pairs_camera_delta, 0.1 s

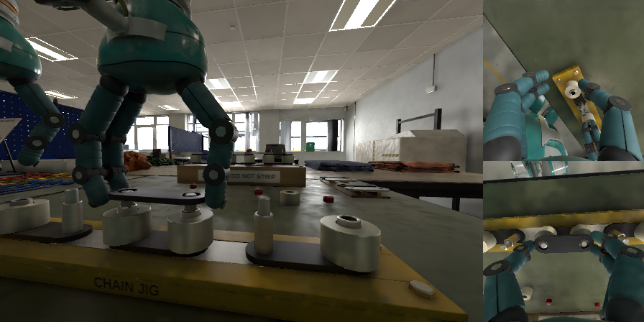R -74 24 152, -1 100 5, -99 -1 17, 85, tips 0 -53 146, 12 49 147, -12 49 147. L -284 -8 187, -1 100 5, 62 -4 78, 44, tips 0 31 146, 12 -30 147, -12 -30 147. Base. Camera 101, 0 -100 -5

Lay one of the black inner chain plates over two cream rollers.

R: position x=+0 y=+4 z=+0 grip=-15 thumb thumb_x=+0 thumb_y=+9 thumb_z=+0 index index_x=+0 index_y=-8 index_z=+0 middle middle_x=+0 middle_y=-8 middle_z=+0 | L: grip=+1 thumb thumb_x=+0 thumb_y=+1 thumb_z=+0 index index_x=+0 index_y=+0 index_z=+0 middle middle_x=+0 middle_y=+0 middle_z=+0 | base forward=+0 left=+0 turn_left=+0.0
